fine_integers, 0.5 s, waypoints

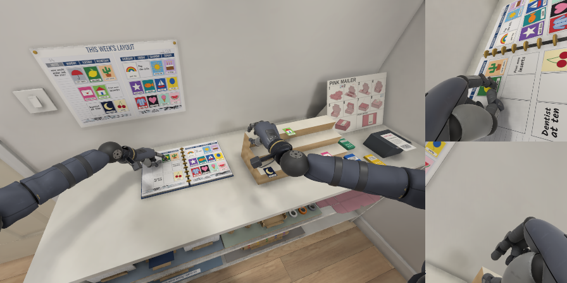R 600 -236 192, 70 13 -71, 71 4 71, 11, tips 15 29 124, 15 65 126, 6 44 74, -10 40 66, -22 39 59. L 645 178 14, 4 -3 -100, -73 68 -5, 0, tips 33 -78 94, 30 -114 119, 6 -41 64, -10 -37 59, -22 -38 54. Base. Head -9 42. Camera 131 -14 606, 73 -11 -67, -15 -99 0
59962,-23600,19151,17041,18833,8433,1071,1513,2886,12428,1489,6530,12601,592,4383,7395,-979,4038,6591,-2154,3913,5908,64462,17768,1447,-12526,28588,-691,0,3275,-7789,9443,2971,-11443,11948,570,-4060,6402,-966,-3731,5867,-2218,-3796,5425,0,0,0,-1553,7345

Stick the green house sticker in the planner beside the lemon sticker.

59107,-35835,20117,16878,19186,7896,1094,1514,2883,12469,1441,6555,12593,577,4402,7407,-982,4046,6599,-2117,3962,5871,63745,18616,4326,-12565,28650,-437,0,3245,-7768,9466,2928,-10916,12150,573,-4062,6393,-966,-3734,5858,-2194,-3753,5477,0,0,1,-1545,7346
